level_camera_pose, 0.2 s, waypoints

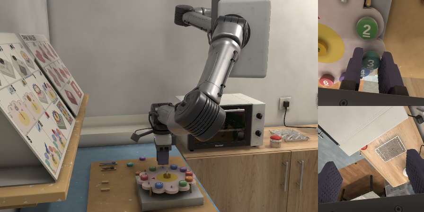R 451 54 1896, 0 100 0, 27 0 96, 94. L 9 436 1088, 0 100 0, -11 0 99, 25. Base. Camera 542, 0 21 98, 100 1 0
R613514724500600500527500596094 L502609522500600500489500599025 B500500500

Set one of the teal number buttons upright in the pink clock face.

L502611522500600500490500600016
